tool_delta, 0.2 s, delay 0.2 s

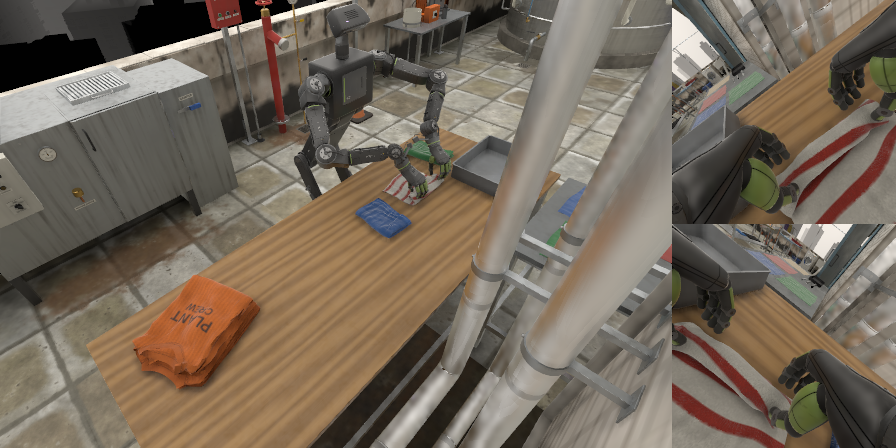R 330 1061 1332, 9 99 6, 80 -4 -60, 35, tips 15 22 124, 21 72 125, 4 72 125, -12 69 122, -28 71 109. L 437 1057 1448, -7 99 -11, -59 5 81, 35, tips 15 -22 124, 21 -72 125, 4 -73 125, -13 -72 122, -27 -75 109. Base. Camera 1113, -3 68 73, 100 4 0

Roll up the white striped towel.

R497512503521503502503t500498500i500501500m500502500r500504500l500505500 L497487504477503497503t500502500i500499500m500500500r500498500l500499500 B500500500
